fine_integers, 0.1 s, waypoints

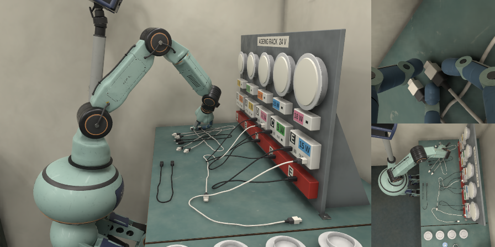R 404 336 819, -14 65 -74, 16 -73 -67, 25, tips 0 -21 146, 18 9 146, -18 9 146. Base. Camera 248 -1053 1252, 6 96 -29, 100 -7 -4
40415,33626,81902,-23986,-2584,979,2496,0,-2115,14644,1779,920,14623,-1808,913,14626,0,0,0

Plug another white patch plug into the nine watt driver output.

40392,33678,81746,-23959,-2651,992,0,0,-699,14079,110,61,13774,-124,52,13779,-1,-14,0
